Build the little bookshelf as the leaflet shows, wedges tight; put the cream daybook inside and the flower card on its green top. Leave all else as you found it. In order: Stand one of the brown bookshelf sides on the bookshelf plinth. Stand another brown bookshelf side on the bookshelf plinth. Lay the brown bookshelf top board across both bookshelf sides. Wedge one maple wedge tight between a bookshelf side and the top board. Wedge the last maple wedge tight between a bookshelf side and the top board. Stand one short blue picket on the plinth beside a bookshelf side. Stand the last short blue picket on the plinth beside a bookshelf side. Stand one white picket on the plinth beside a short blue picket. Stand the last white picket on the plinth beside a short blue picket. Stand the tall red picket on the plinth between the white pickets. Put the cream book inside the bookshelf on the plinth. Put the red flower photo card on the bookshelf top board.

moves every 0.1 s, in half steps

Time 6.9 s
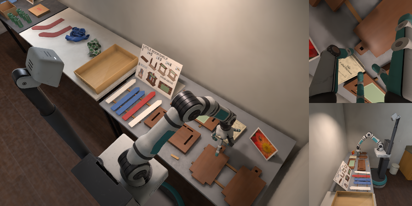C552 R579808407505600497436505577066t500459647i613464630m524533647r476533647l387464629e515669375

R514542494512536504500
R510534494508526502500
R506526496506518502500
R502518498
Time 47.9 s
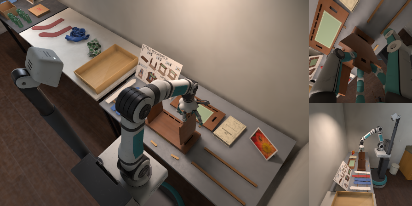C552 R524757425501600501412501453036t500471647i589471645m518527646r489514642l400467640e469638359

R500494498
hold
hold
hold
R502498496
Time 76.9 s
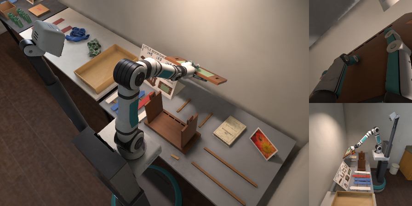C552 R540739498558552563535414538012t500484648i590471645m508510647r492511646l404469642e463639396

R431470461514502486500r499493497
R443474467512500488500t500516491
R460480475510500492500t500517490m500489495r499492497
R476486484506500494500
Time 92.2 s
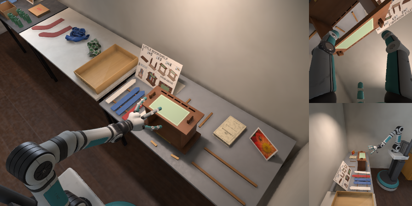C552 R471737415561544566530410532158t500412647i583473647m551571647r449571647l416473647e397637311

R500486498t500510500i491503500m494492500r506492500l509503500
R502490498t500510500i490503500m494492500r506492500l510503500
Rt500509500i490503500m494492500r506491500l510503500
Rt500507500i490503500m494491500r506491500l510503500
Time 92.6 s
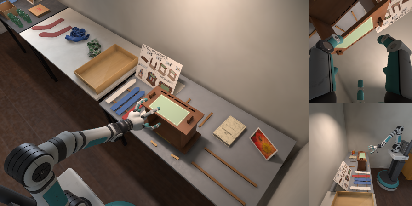C552 R471735415561544566530410532134t500425647i571477647m544561647r456560647l429477647e397637310

R500498496t500505500i489503500m493491500r506491500l510503500
Rt500505500i489504500m493491500r506491500l510503500
Rt500506500i489504500m493491500r507491500l510503500 B503500500
Rt500507500i489504500m494491500r507491500l510503500 B511500500
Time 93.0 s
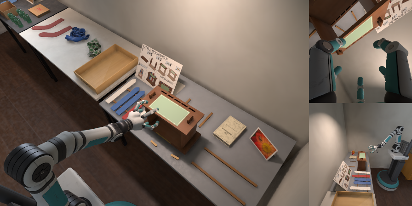C552 R471735415561543566529410532111t500432647i558481647m536550647r464550647l440481647e397637310

Rt500508500i489503500m493490500r507491500l510503500 B522500500
Rt500509500i489503500m493490500r507491500l511504500 B533500500
Rt500509500i489504500m493490500r507491500l511504500 B540500500
Rt500509500i489504500m493491500r507491500l511504500 B545500500
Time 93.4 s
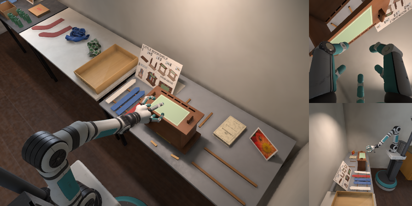C552 R482735427561544566530410532086t500442647i545485647m528539647r472539647l453485647e406637320

Rt500509500i489504500m493491500r507490500l511504500 B547500500
Rt500510500i488504500m493490500r507490500l511504500 B546500500
Rt500511500i488504500m493490500r507490500l512504500 B543500500
Rt500511500i489503500m493491500r507490500l512503500 B537499500
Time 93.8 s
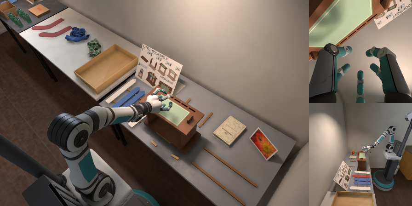C552 R495735441561544566530410532060t500455647i532490647m520528647r480528647l466489647e419637334

Rt500511500i495502500m497495500r504495500l506502500 B528499500
Rt500511499i496501499m497496499r503496499l506502499 B518500500
Rt500511500
Rt500502499i494502498m496495498r504495498l506502498
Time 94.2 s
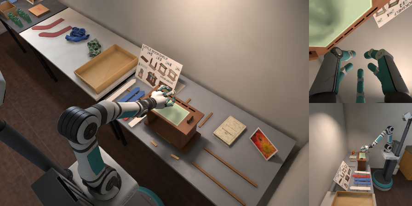C552 R500735446561544566530410532043t500468646i527491646m517523646r483523647l472491647e425637340

Rt500507497i486505494m491488494r509488494l515505494
Rt500502500i500500501m500500501r500500501l500500501
Ri504499502r497503502l497499502
Rt500501502
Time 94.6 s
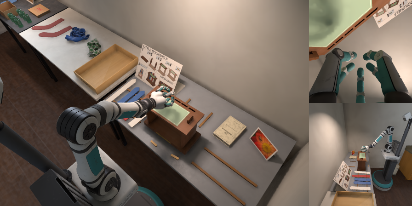C552 R499735446561544566530410532037t500471646i524492646m515521646r485521646l476492646e425637340

hold
hold
Rm501501500r500501500
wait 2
R500494496
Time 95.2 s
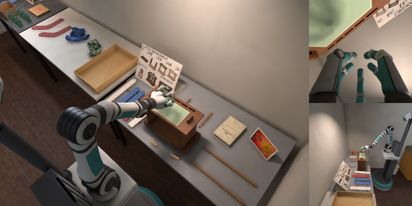C552 R499735446561544566530410532040t500472647i526492647m516523647r484523647l474492647e425637340

R500488496
R500478496
R502472494500500502500
R502474486500500506500
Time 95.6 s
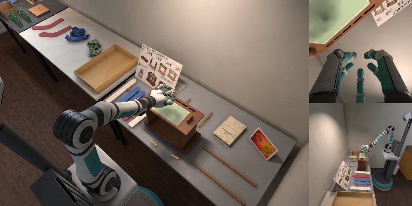C552 R499731445561544566531410532040t500472647i526492647m516523647r484523647l474492647e424636337

R501482474502500510500
R501496460500502516500
R501512448498506522500
R499532436495510528500
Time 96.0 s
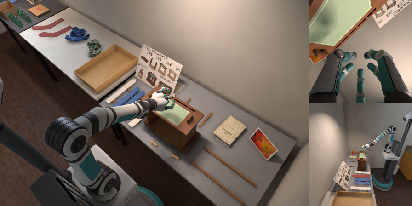C552 R499732436556553564544416532040t500472647i526492647m516523647r484523647l474492647e420636330

R497550426493514534500
R498564418491518538500
R496572414489520538500
R494578414485520538500
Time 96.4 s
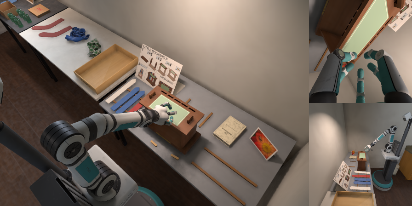C552 R497747418546571552569434529040t500472647i526492647m516523647r484523647l474492647e417636327

R494580416485520536500
R494584420485522534500
R494588424483524532500
R497592432481522530500
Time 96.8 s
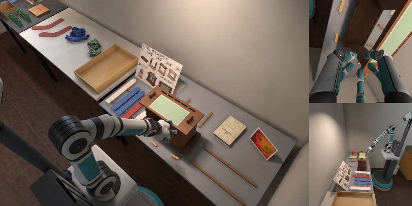C552 R495766401534587537587457522040t500472647i526492647m516523647r484523647l474492647e422636331

R503596442481522530500
R509602452483522528500
R513606462484520524500
R521606474484518522500
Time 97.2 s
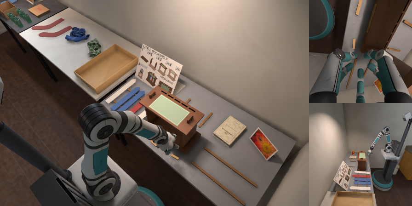C552 R496789392520596521597478512040t500472647i526492647m516523647r484523647l474492647e440640344

R524606482484518522500
R526602491486516518500
R526596497490514516500
R524582500492510512500
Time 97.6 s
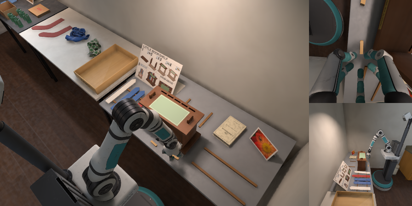C552 R502811390507599509600493502040t500472647i526492647m516523647r484523647l474492647e462654359

R522568504494508508500
R518550506496506504500
R512534506496502502500
R506518506
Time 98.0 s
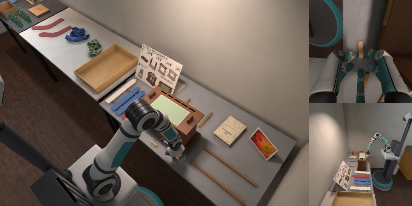C552 R505822391504600505600496499040t500472647i526492647m516523647r484523647l474492647e471664365

R502510502498500498500
R502502500
hold
R500498500
hold
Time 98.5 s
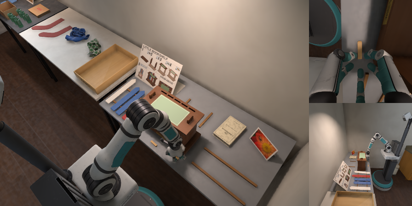C552 R506823392505600505600495499040t500472647i526492647m516523647r484523647l474492647e472666366

hold
hold
R500506498
R500516498500498500500
R502528498
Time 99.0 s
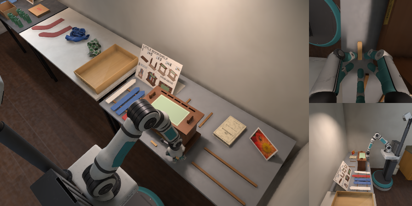C552 R506825392505600505600495499040t500472647i526492647m516523647r484523647l474492647e473667367

R502536498502498500500
R502538498
R500530498500498500500
R500518498
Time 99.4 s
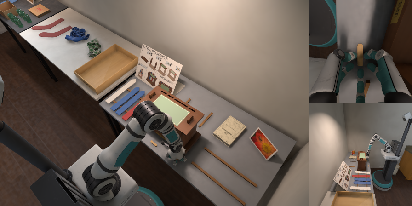C552 R506832392504600505600496501039t500472647i526492647m516522647r484523647l474492647e477673370

R500510498
Rm501501500
hold
Rm502502500
Rl499499500
Rt500502500i498500500m500500501r501498500l502500500
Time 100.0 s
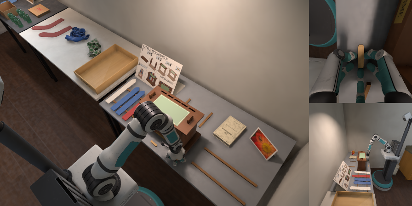C552 R506834392505600505600495501038t500472647i526492647m515521646r484523647l474492647e478674370

R500502500t500505500i495501500m498497501r503495500l505502500
Rt500509500i491503500m496494501r505493500l508503500
Rt500511500i489503500m494492500r507491500l510504500
Rt500502500i499500500m493490500r507490500l511504500
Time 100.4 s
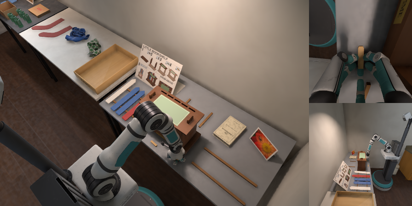C552 R506834392504600505600496501024t500480648i521495648m511515647r488517648l482495647e478674370

Rt500503498i494500497m498497498r503496497l503501498
Rt500508494i485502491m495493493r507490491l508502493
Rt500514492i478504487m492489489r509488489l513504489
Rt500514492i479503487m491489490r509488490l513504490
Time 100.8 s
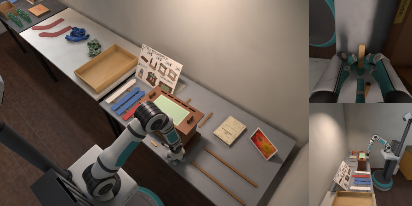C552 R506834392505600505600495501013t500482645i517500644m509510643r492511643l489494643e478675370

R500492498i482498490m492491493r508491493l510506493
R500484498i483495492l508509494
R498476498i483493492r505495496l508510494
R498472498m493490493r504496497l508510494
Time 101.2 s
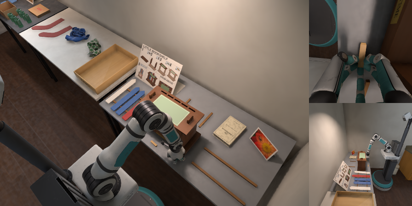C552 R506830392505600505600495501011t500483644i517501644m508510643r494508642l489494642e476672369

R500476498i481492491r504497497
R500484498
R500492498t500512494i481491491l509510494
Ri480490491r503497498l509510493
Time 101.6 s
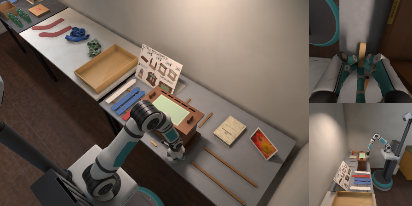C552 R506828392505600505600495501011t500483644i517500644m508510643r494509641l488495643e475670368

hold
hold
R498494496
R496488494t501512493i480490490l510509492
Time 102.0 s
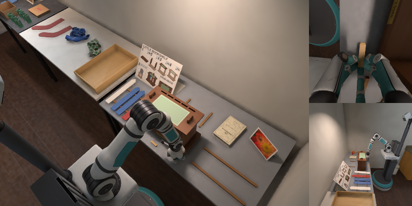C552 R506827392505600505600495501011t500483645i517500644m508510643r494509642l488496643e475669368

R498478490502500496500
R504466484504500492500m493491493r503498499
R515452474506500488500
R527440469508502484500
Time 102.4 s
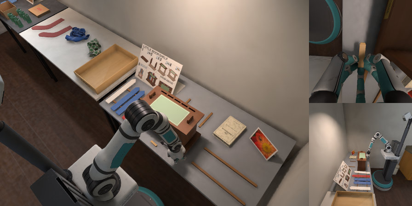C552 R508819388512599509599488501011t500483645i517500644m509510643r494509642l488496643e471663363

R539430463510502478500
R551422461511502474500t501513492r502498498
R561416463511502474500
R569412469508502476500
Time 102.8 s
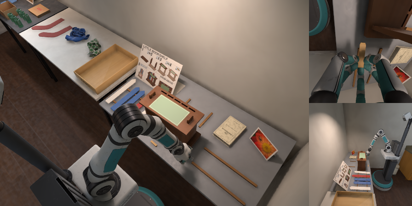C552 R521801381530594516595470497011t500483645i517500644m509510643r494509642l488496643e463652351

R570410481506500480500
R568410493504500488500
R562410511502500498500
R555410529498500508500
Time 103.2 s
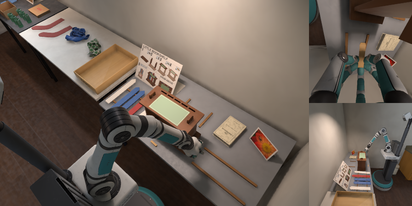C552 R535781382536592518593464497011t500483645i517500644m509510643r494509642l488496643e455645344

R547414545494502516500t501513491i479490489m492491493r501498499
R539420559494502522500
R527430569489500528500
R517440568487500528500
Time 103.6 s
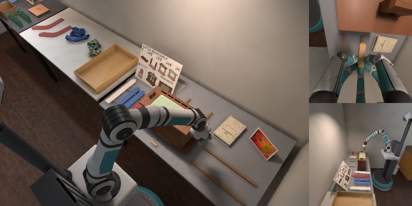C552 R543765395519598511598481498011t500483644i517500644m508510643r494509642l488496643e455646347

R507458562487502526500
R501476552490502522500t501513492r501499500l509510493
R497492540492500516500
R493504530494500510500
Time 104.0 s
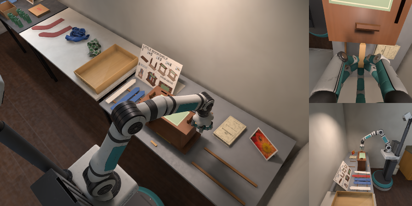C552 R543761406505600503600496498012t500483644i517500644m508511643r494510643l488496643e462652354

R492512518498500506500t501513492r501498499
R492514508t501513492
R496510502t501513492
R498508500t501514492
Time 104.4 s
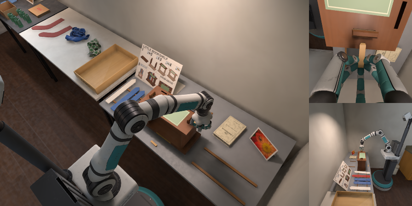C552 R541764408503600502600497498012t500483644i516500644m508511643r494510643l488496643e463654357

Rt501514492
Rt501514492
Rt501514492
Rt501514492
R498498498t501514492
R496498500t501514492
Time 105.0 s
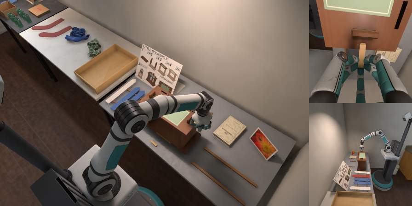C552 R541764408503600503600497498012t500483644i517500644m508511643r494510643l488496643e464654357

R494498502t501514491
R494500504500502500500t501514491
R492500504t501514491
R490498506t501513491
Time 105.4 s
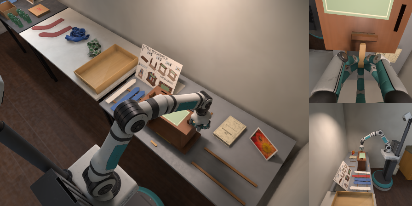C552 R540764409503600502600497497012t500484644i517501644m508511643r494510643l488496643e463654357

R490498506t501513491
R490498506t501513492
R490498506t501513492
R490498506t501513492
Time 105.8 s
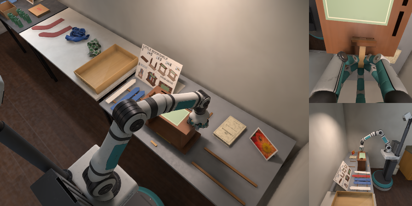C552 R538764411503600502600497497012t500483644i516500644m508511643r494510643l488496643e462654358

R492498506t501513492m492491493
R492498504t501513492
R492498504t501513492
R492498504t501513492
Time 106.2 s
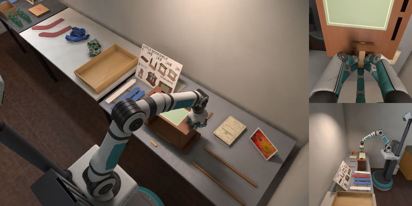C552 R536764412503600502600497497012t500483644i516500644m508511643r494510643l488496643e461653358

R494498504t501513492
Rt501513492
Rt501513492
Rt501513492
Rt501513492
Rt501511494i483493492m494493495r501499500l508507495
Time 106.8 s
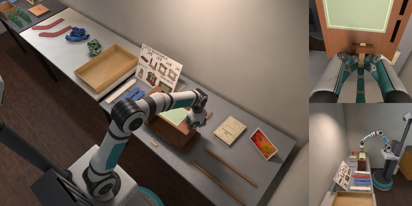C552 R536764413503600502600497497012t500483644i516500644m508511643r494510643l488496643e461653359

Rt500504498i494499498m498497498l503503498
R500498496t500499500i500499500m500501500r499500500l499500500
R502498496i500499500
R502498496t500499500i500499500m500500499r499501500l499500500
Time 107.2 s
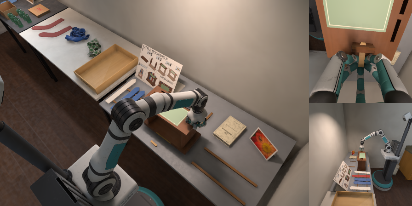C552 R536764413503600502600497497015t500481644i519501645m509513644r493510643l487496644e461653359

R502496496i500499500r499502500l499500500
R500490496t500498500i501498499m502502500r498503500l497499500
R500482496t500492500i507495500m506508501r494508501l491497501
R500478498498502500500t500485501i513491500m509513502r491513502l486495502
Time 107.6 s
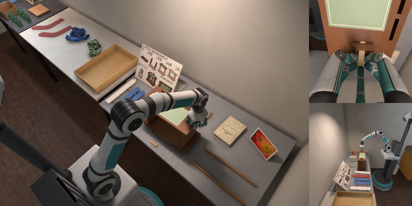C552 R536762413503600502600497497025t500476645i522498644m512516644r490515644l482494644e461653358

R498474500498506502500t500482501i515489501m510514502r489515502l484495502
R494474504498508504500t500485502i513492502m509513502r489514502l484495502
R490476508498508504500t500489501i511494501m508511501r490512501l485495501
R488478512498508502500t500490501i511496501m507511501r491511501l486495501
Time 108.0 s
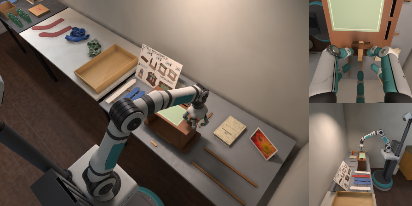C552 R535757414501600500600499491063t500458646i538488646m523531646r477531646l463488646e460652358

R484484514498506502500t500491500i509496500m506509500r493509500l489496500
R482490514500504502500t500495500m504506500r496506500
R484496512t500499500i503499500
R490496508
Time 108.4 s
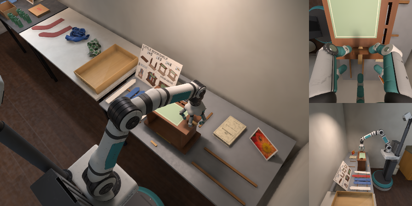C552 R532755417500600500599500488079t500452647i545485646m528539646r472538646l455485646e458652359

hold
R498498498
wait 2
R500504498
R498510498
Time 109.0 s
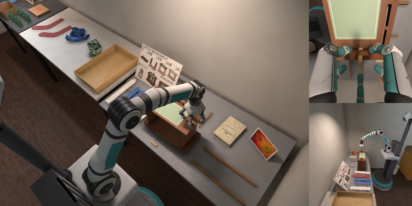C552 R531755418500600500599500488079t500452647i545486646m528539646r472538646l454485646e458652359

R498520498
R496528500
R496530500
R498526498
